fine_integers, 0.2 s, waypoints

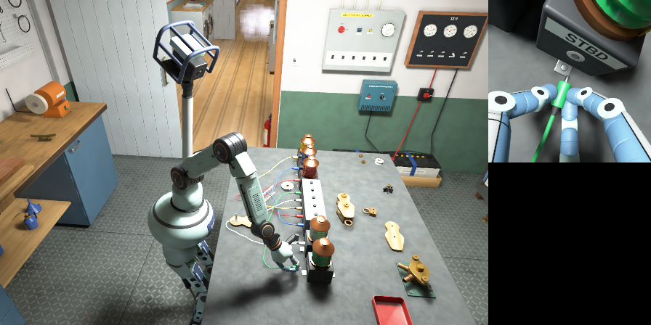R 500 -302 43, 58 -7 -81, -4 -100 5, 6, tips 0 -23 145, 6 0 148, -3 2 146. Base. Camera 352 -1206 1196, -7 82 -57, 100 9 1
49951,-30238,4333,29315,-365,9467,637,0,-2318,14529,644,34,14751,-346,186,14606,0,0,0

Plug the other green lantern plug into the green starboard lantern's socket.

50035,-30200,4265,29297,-369,9486,1454,0,-1100,14023,-1566,-869,13246,1461,-822,13302,-4,-1,2
